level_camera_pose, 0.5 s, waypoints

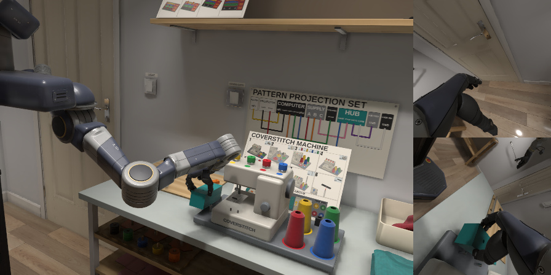R 11 468 1029, 17 93 32, -87 -1 49, 50, tips 14 15 124, 24 80 125, 6 81 126, -10 43 56, -22 42 51. L -685 328 1449, 0 100 0, 17 0 -99, 96, tips 15 12 123, 21 -106 124, 4 -106 125, -13 -107 122, -28 -104 102. Base. Camera 579, 2 25 97, 100 -6 0
R503617507517593532413499549050t500500500i500500500m500500500r500500500l500500500 L329582612500600500517500401096t500500500i500500500m500500500r500500500l500500500 B500500500

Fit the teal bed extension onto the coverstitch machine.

R502620507518593532413500550035t503529493i499486498m499485496r500499500
